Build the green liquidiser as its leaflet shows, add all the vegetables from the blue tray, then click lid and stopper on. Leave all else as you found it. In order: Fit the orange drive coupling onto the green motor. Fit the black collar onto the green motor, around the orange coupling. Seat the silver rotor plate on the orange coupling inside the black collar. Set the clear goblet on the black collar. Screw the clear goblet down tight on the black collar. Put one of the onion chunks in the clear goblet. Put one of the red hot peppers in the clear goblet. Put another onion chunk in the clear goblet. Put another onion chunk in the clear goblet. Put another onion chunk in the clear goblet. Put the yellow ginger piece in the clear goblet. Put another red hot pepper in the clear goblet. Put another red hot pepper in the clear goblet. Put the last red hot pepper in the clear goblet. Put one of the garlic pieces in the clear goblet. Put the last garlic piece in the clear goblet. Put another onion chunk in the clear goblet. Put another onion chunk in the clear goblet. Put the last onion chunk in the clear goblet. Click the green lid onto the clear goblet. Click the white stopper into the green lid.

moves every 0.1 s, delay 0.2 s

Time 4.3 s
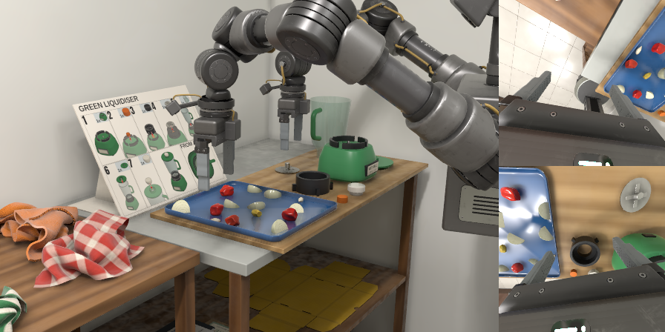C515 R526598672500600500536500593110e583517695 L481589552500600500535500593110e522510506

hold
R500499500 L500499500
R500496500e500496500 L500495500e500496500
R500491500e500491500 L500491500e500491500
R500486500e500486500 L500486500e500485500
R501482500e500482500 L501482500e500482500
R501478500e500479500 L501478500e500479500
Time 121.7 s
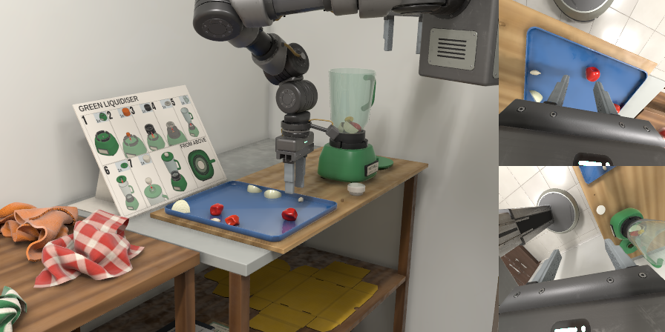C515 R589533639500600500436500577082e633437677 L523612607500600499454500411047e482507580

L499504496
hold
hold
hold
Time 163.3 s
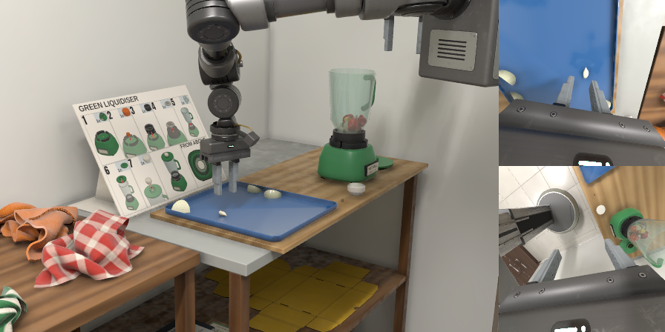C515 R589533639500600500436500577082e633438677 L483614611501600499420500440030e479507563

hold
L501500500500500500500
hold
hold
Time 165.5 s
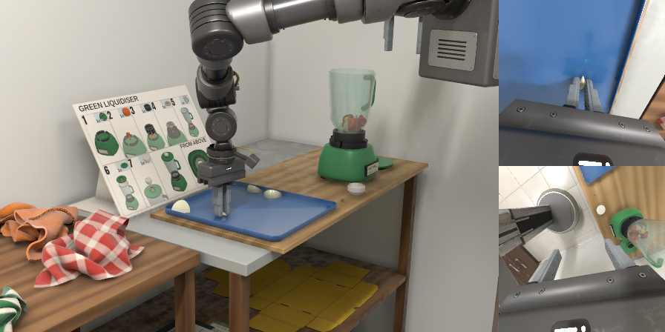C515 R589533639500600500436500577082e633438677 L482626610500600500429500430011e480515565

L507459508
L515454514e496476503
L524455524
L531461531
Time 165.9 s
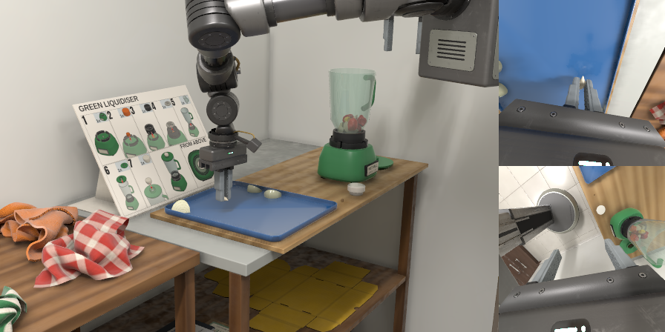C515 R589533639500600500436500577082e633438677 L483615612500600500429500430011e479510562

L535466536
L534467536
L535466536e506483538
Re500500501 L535466534e509474543
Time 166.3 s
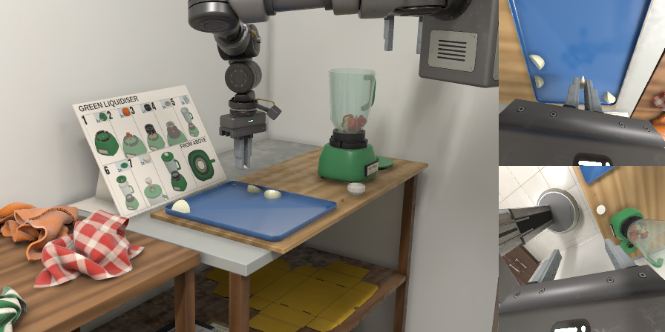C515 R589533639500600500436500577082e633438677 L495599624500600500429500430011e479503570

L535466535e512467545
L535466535e516464545
L535466535e519466543
L535465535e522465541
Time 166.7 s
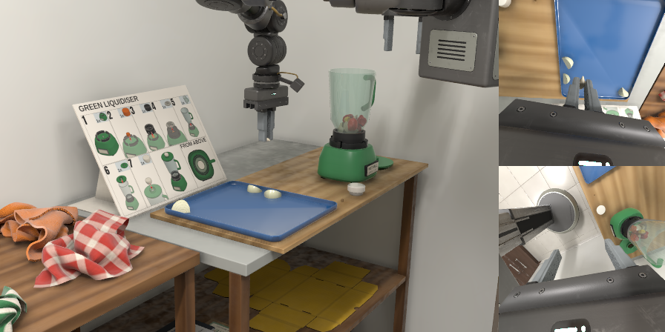C515 R589533639500600500436500577082e633438677 L509585638500600500429500429011e483494587

L534466534e524470538
L534467534e527469536
L534466534e529469534
L534466534e531470532
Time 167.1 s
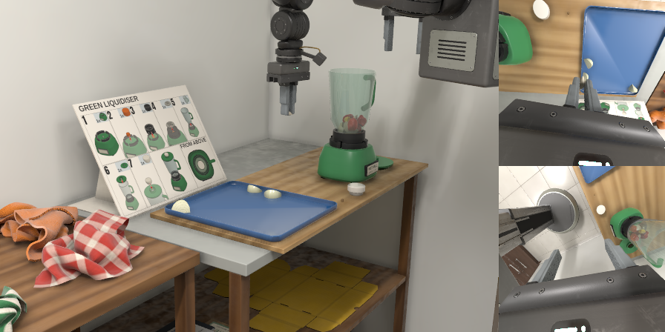C515 R589533639500600500436500577082e633438677 L523572652500600500429500430011e491480604

L534466535
L535467535e536474529
L535468535e540471527
L536469536e543473526
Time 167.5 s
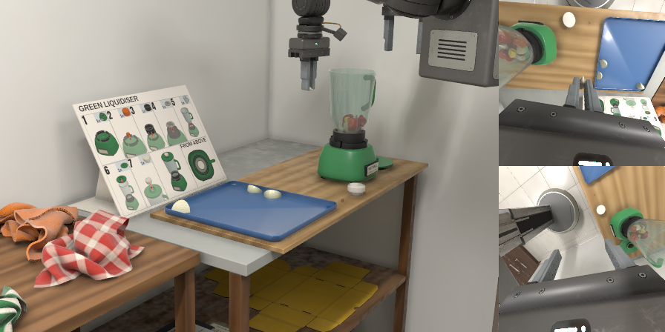C515 R589533639500600500436500577082e633438677 L537558666500600500429500430011e504468617

L537473538
L539479539
L540489540
L539498540
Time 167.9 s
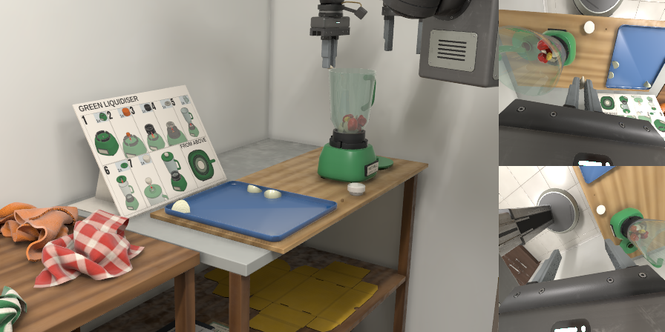C515 R589533639500600500436500577082e633438677 L552546681500600500429500430011e521458628

L534516536
L527533529
L516548516
L506552506
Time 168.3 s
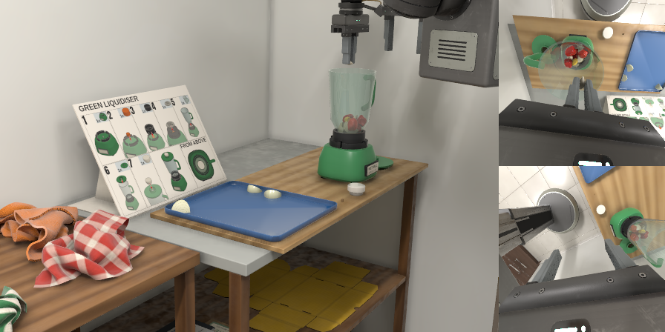C515 R590533639500600500436500577082e633438677 L567548696500600499429500430011e541461640

L499545500
L498532499501500500516
L499517499
hold
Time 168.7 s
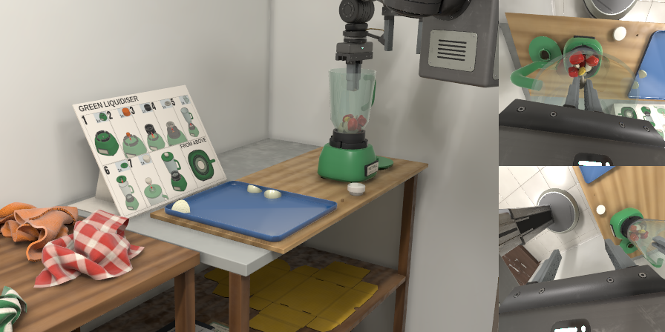C515 R589533639500600500436500577082e633438677 L570566699500600500429500430011e546474646

hold
hold
hold
L499500500
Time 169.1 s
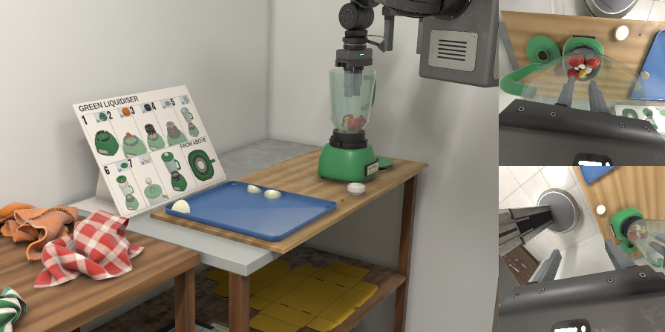C515 R590533639500600500436500577082e633438677 L570569699500600500429500430027e545477646

hold
hold
hold
L501487500500503500500
L500472500500507500500
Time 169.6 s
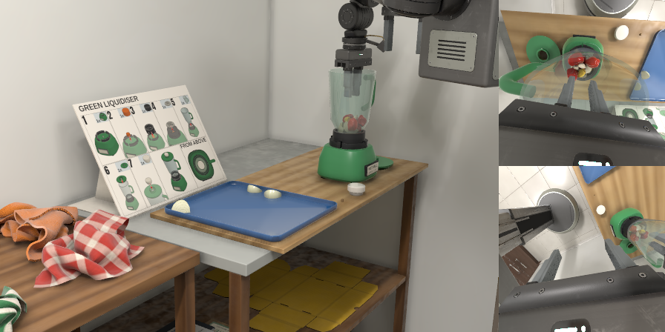C515 R589533639500600500436500577082e633438677 L570569699500600500429500430027e545477646

L499455499500511500500
L496448496500513500500
L485453486500516500500
L472467475500517500500
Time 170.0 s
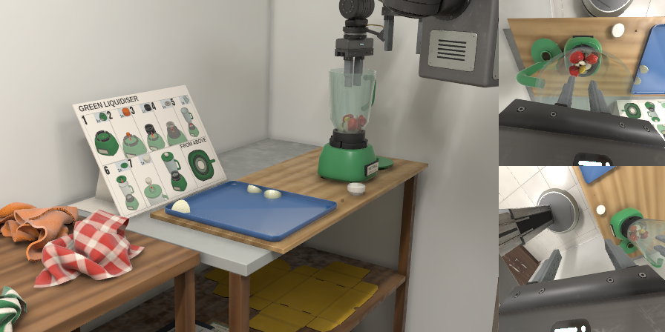C515 R589533639500600500436500577082e633438677 L570560699500600500423500436027e545470645

L461484466499517500500
L455499462499516500526
L455513461499515500500
L459522464500515500500
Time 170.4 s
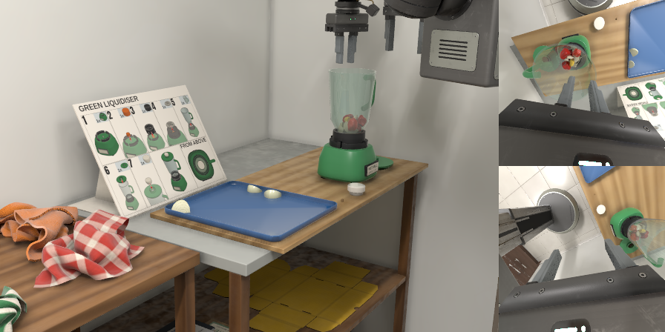C515 R590533639500600500436500577082e633438677 L561545691500600501411500455027e535458636

L466534469500515500500
L472542474499515500500
L475549476499515500500e476525490
L475550478500515500500e479525491
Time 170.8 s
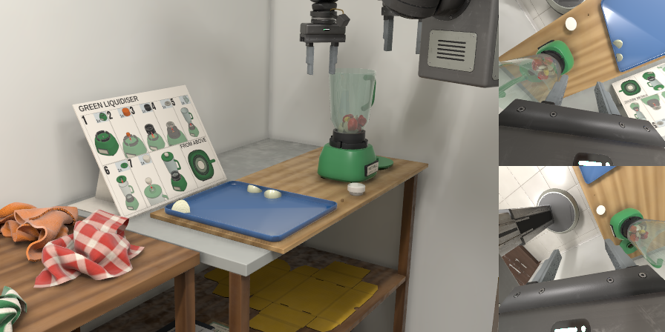C515 R589533639500600500436500577082e633438677 L543553676500600501403500475053e516460625

L475550479500514500500
L476550478500514500500
L476551478500514500500e477540487
L476551479501514500500e477542484
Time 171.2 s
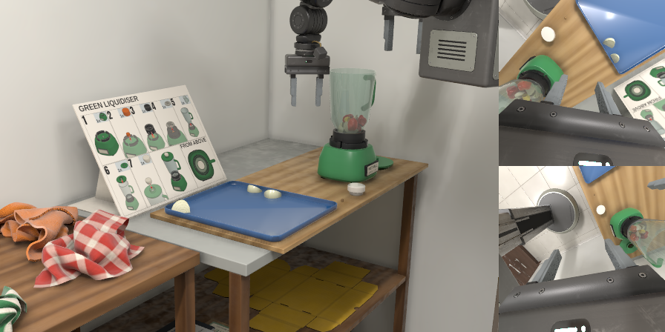C515 R589533639500600500436500577082e633438677 L533573667500600500400500496053e507471622

L476551479500514500500e477547481
L476550478500514500500e480549479
L476549478500514500500e483547478
L478547480501513500500e487542478
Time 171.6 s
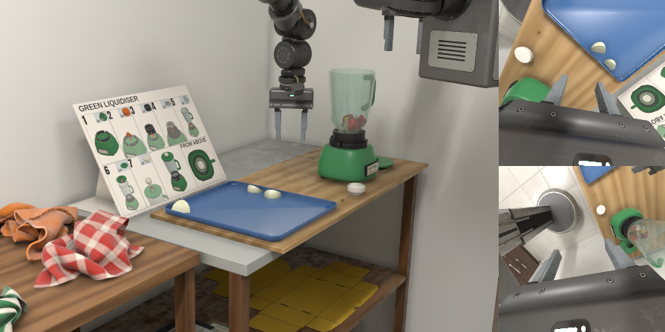C515 R589533639500600500436500577082e633438677 L524594658500600500401500516053e499487616

L482538484501511501500e492532484
L488526489501508501500e495520488
L494513494e498509495
L498504498500501500500
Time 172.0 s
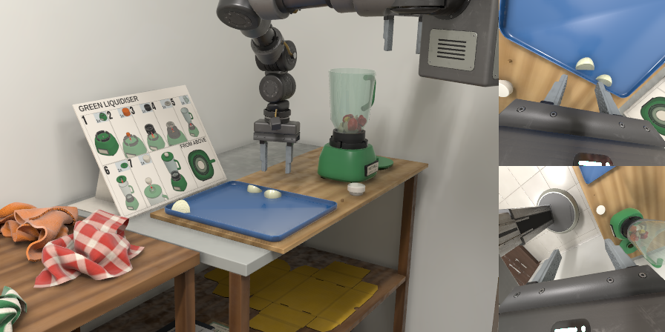C515 R589533639500600500436500577082e633438677 L515613650500600500406500533053e493504608

hold
hold
hold
L501511500500500500503
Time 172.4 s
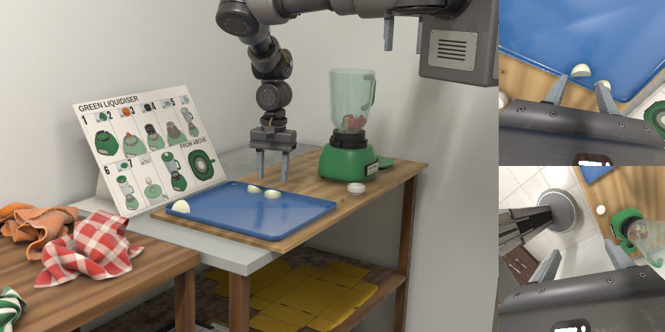C515 R589533639500600500436500577082e633438677 L513616649500600500407500537053e493507607

L501521499
L501526499
L500522500
L501514500
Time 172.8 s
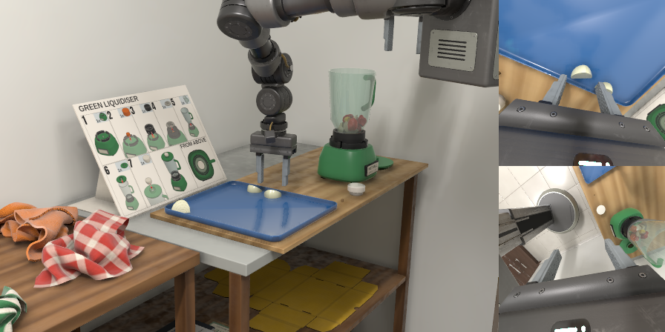C515 R589533639500600500436500577082e633438677 L513620649500600500407500537056e494510608

L500505500
hold
L500500499500500500481
hold
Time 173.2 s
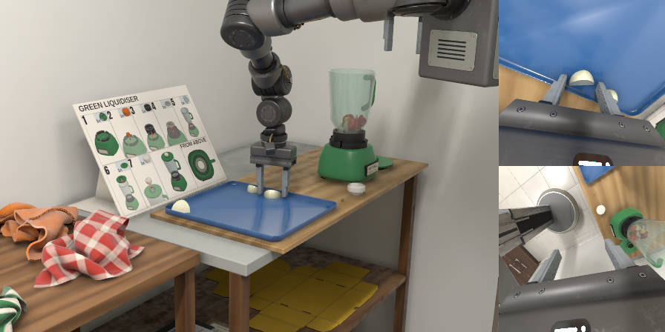C515 R589533639500600500436500577082e633438677 L513626649500600500407500537056e495514608

hold
hold
hold
hold
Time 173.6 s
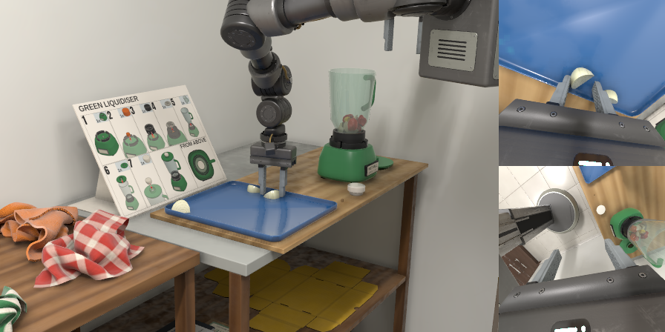C515 R589533639500600500436500577082e633438677 L513626649500600500407500537037e495514608

L501499500500500500494
hold
hold
hold
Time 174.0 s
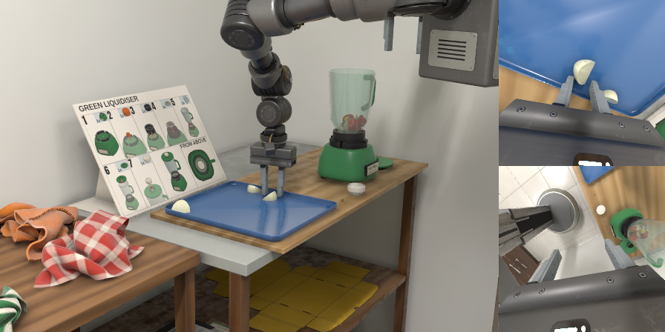C515 R589533639500600500436500577082e633438677 L513626649500600500407500537031e495514608

hold
L500500500
hold
hold
L500500500500500500494
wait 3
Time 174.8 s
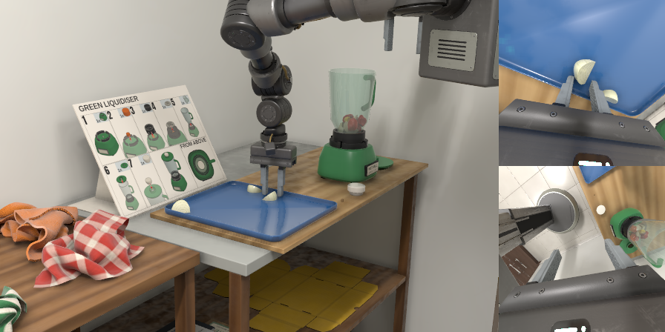C515 R589533639500600500436500577082e633438677 L513626649500600500407500537025e495514608

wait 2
L500489500500500500531
L500478500
L500474501
L500478500
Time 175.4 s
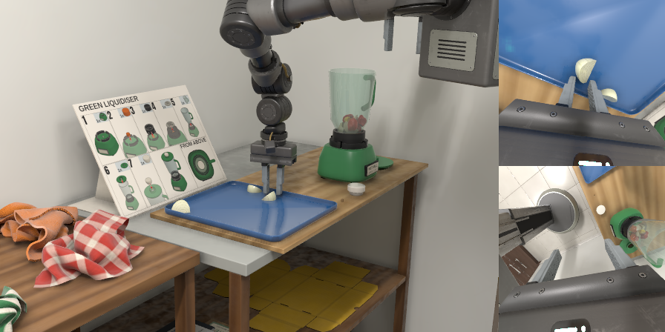C515 R589533639500600500436500577082e633438677 L513624649500600500407500537025e495513608

L500486500
hold
hold
hold
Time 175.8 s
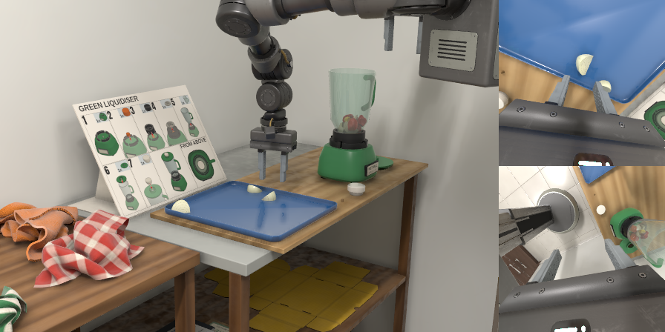C515 R589533639500600500436500577082e633438677 L513616649500600500407500537052e493507607

hold
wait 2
L500500499500491500503
L498500498500481500500
L497500496500471500500
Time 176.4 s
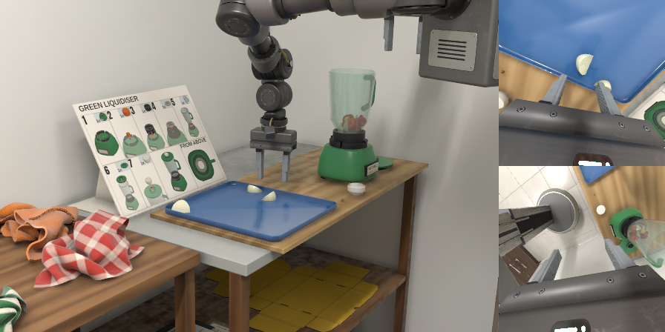C515 R589533639500600500436500577082e633438677 L513616649500600500407500537056e493507607

L496500495500465500500
L496500494500461500500
L496500495500460500500e496504491
L497500495500459500500
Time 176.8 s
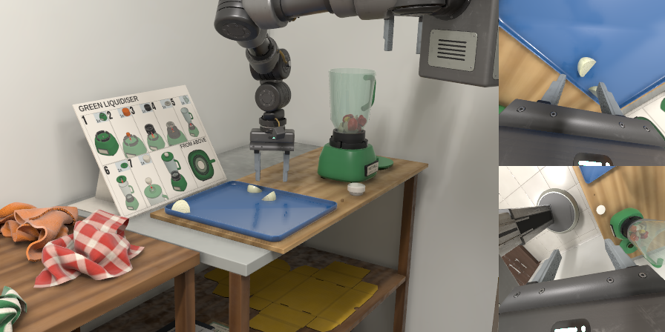C515 R589533639500600500436500577082e633438677 L512616648500600500400500501059e491509604

L496500495500460500500
L496502495500463500500
L497504496500469500500
L498511497500477500500
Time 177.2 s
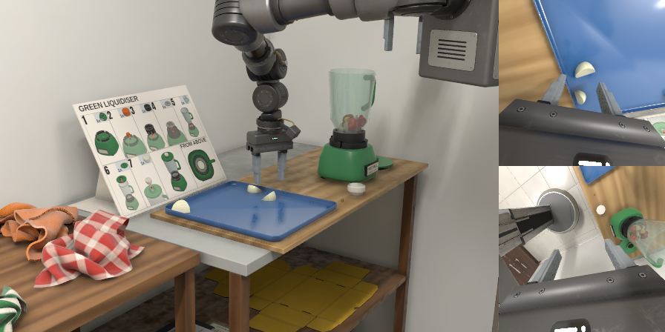C515 R589533639500600500436500577082e633438677 L510616646500600500415500447059e490512600

L499517498500484500500
L500522499500492500500
L500521500500497500478
L500514500
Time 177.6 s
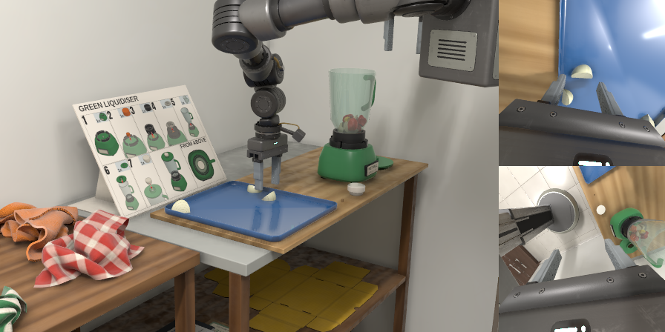C515 R589533639500600500436500577082e633438677 L509620644500600500438500421059e490516598

hold
L500500500
hold
hold
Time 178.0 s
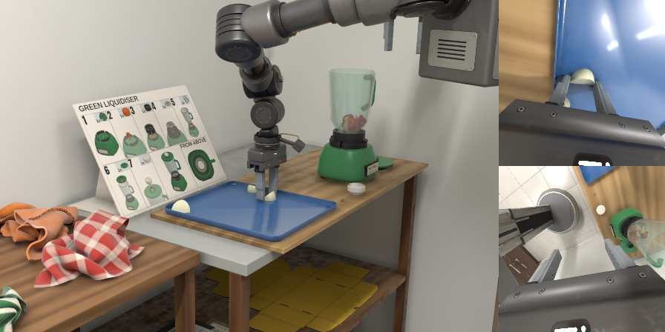C515 R589533639500600500436500577082e633438677 L509626644500600500441500420044e491520598

hold
L500500501500500500494
hold
hold
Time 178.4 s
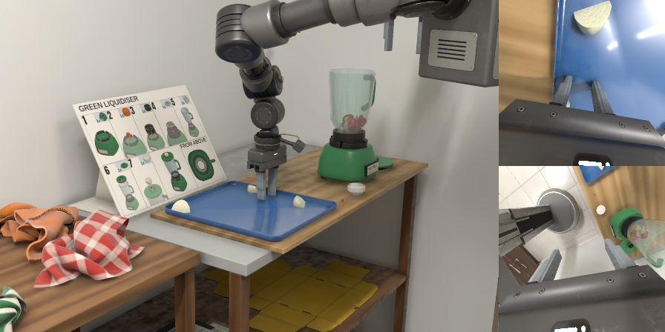C515 R589533639500600500436500577082e633438677 L509626644500600500440500420037e491520598

hold
hold
hold
L500499500500500500494
hold
